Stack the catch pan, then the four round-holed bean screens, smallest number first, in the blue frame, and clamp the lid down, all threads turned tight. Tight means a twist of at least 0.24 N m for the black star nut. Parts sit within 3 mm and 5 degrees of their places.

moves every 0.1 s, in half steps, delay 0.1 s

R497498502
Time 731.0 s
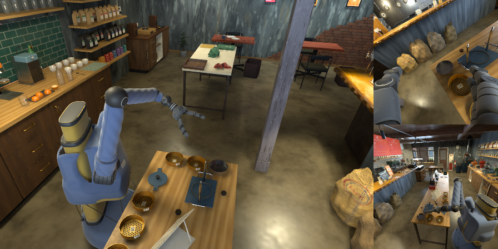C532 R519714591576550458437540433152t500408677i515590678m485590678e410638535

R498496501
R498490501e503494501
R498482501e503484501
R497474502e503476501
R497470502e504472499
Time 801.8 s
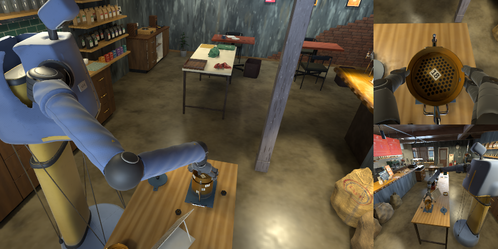C532 R533744507516585549595500468122t500426678i515571679m485570679e453629389

R495506495510500496500
R497502496
hold
hold
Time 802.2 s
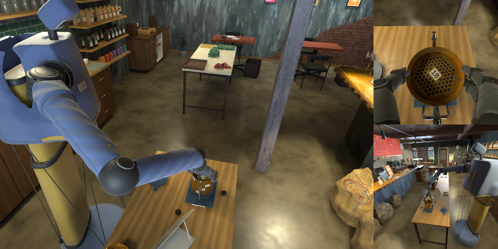C532 R533746506518582554595500468122t500426678i515571679m485570679e450631386

hold
hold
hold
R494498501
hold
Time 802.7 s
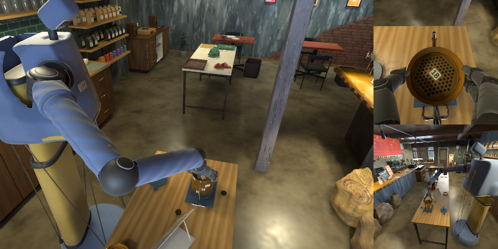C532 R533746506518582554595500468122t500426678i515571679m485570679e450631386

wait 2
Rt500512502i500490501m500491501
Rt500499500i500499500m500499500
Rt500498500i500501500m500501500
Rt500498500i500503500m500503500
Rt500497500i500504500m500504500
Rt500493500i500508500m500509500
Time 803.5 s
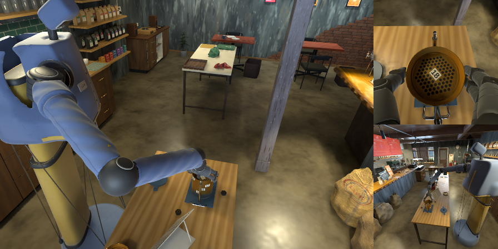C532 R533746506518582554595500468128t500423677i515574678m485573679e450631386

Rt500492500i500510500m500510500
Rt500494499
Rt500497499m500503499
hold
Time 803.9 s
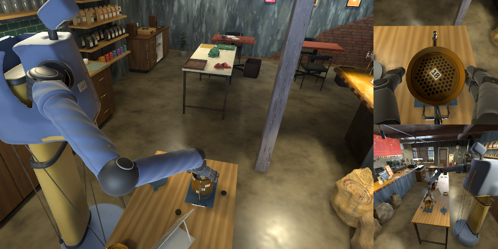C532 R533746506518582554595500468146t500415677i515584678m485584679e450631386

hold
Rm500501500
hold
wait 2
R496474503t500505500i500496500m500496500
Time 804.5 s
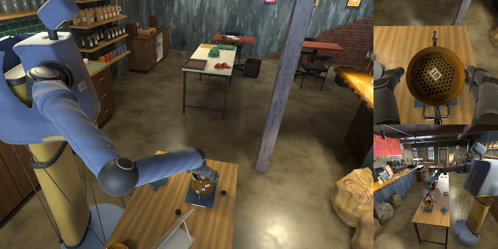C532 R533746506518582554595500468148t500414676i515584678m485585678e450631386

R493448505t500513500i500489500m500488500e496474488
R475430510498496500500i500489500e496466487
R452428518496490499500t500509500i500489500m500489500e496464487
R427444526490482500500t500505500i500489500m500503500e503468495
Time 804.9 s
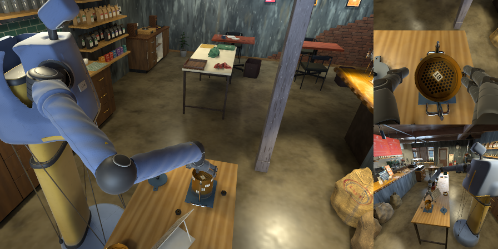C532 R529736508517583554595499470125t500426677i515573679m485573678e449627384

R412464533484476501500t500504500i500489500e513472506
R403488538484474501500t500505500i500489500e519484515
R399502539484474501500t500507500i500489500e519492517
R397510538484476501500t500508500i500489500e522498521
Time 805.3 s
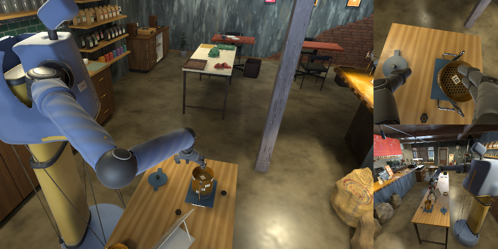C532 R508731515509588546599496489112t500433677i515559678m485577678e451621385

R397512538484476499500t500508500i500489500e527500528
R397514538486474498500t500506500i500489500e530502534
R399516537484476501500t500505500i500488500e535504539
R401524537484476501500t500505500i500488500e538512548
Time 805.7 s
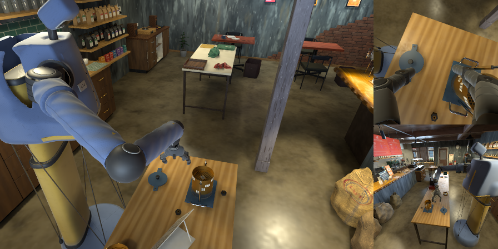C532 R489734521504592538600494504099t500441677i515547678m485577678e456621390

R403532537484474501500t500505500i500488500e542518556
R410548533482472501500t500506500i500489500e548524569
R422562529480470499500t500506500i500494500
R440576526480470499500t500506500i500496500
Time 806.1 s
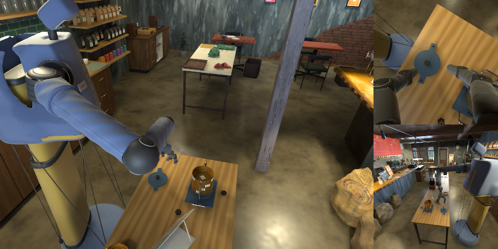C532 R469743528498596527597496524086t500447677i515533679m485577678e465624402

R459584519482472499500t500511500
R475578510486476498500t500511500e527536564
R488562504490484500500t500512500
R494538503492490499500
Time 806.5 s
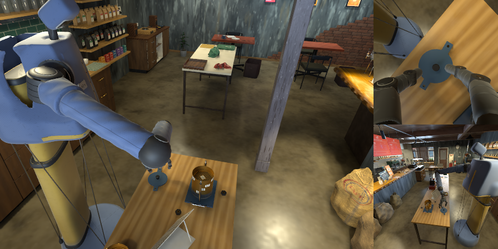C532 R462761531494599514590499543073t500458677i515531678m485577678e474633419

R496520503t500504499i500495499m500494501
R498504502498498498500t500503500i500499500m500498500
Rt500504500m500490500
Ri500502500m500490499
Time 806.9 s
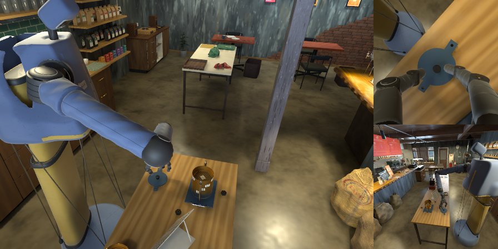C532 R462765531494599511589500546063t500466677i515529678m485573679e476636424

R498498502m500490499
Rm500489500
Rm500488500
Rm500488500
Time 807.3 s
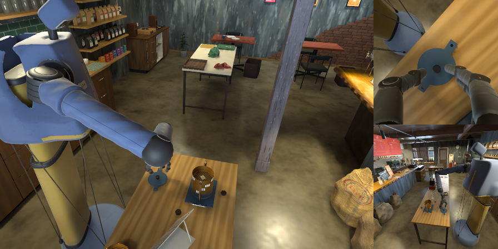C532 R462765531494599511589500546054t500468677i515530678m485559678e476636424

Rm500488500
Rm500488500
Rm500488500
R498504500m500488500
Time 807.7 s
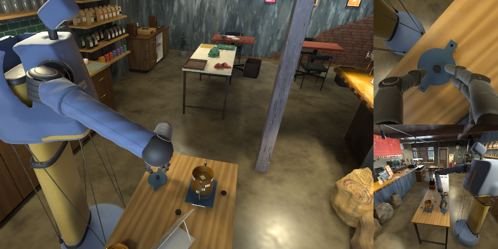C532 R462765531494599511589500546048t500468677i515530678m485546678e476636424

R498518502m500488500
R498534502t500504499i500497499m500498499
R498544502t500512497i500491498m500495499
R498544502t500499500i500501500m500495500
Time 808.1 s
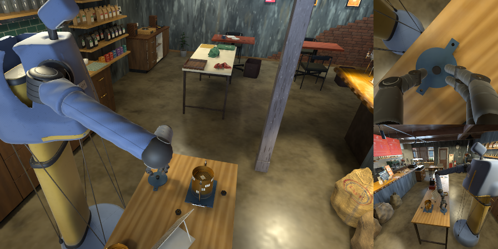C532 R462772531494599511589501546037t500472676i515528677m485536677e475641425

R498532502t500496501i500503501e494518501
R496518501e496510499
Re497502496
hold
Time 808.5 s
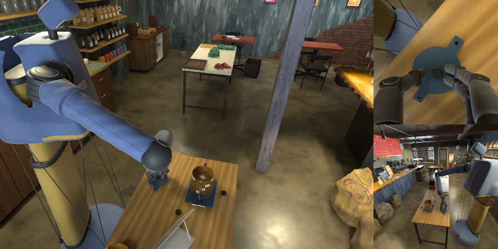C532 R462777531494599511589500546039t500468676i515530678m485530678e474644426

R498500502
hold
Rt500506500i500493500m500494500
Rt500512500i500488500m500489500
R498500500500500500500t500512500i500488500m500489500
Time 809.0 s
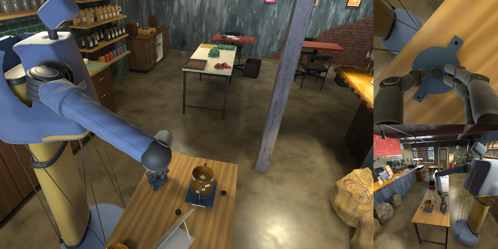C532 R462777531495599511589500546034t500471677i515527678m485528678e474643426

Rt500512500i500489500m500489500
Rt500499500i500494500m500495501
R498498502t500498500i500499500m500496501
Ri500500499m500496500
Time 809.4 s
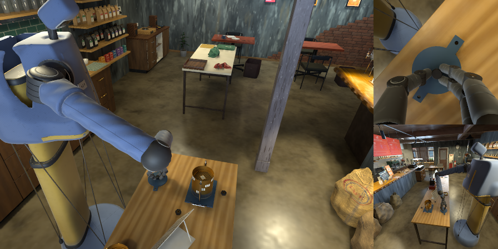C532 R462777531495599511589500546017t500478677i515518679m485517678e474644426

Rt500510497i500493497m500496498
Rt500519493i500486495m500491496
Rt500523491i500483493m500488494
R498490502t500517494i500486495m500491497
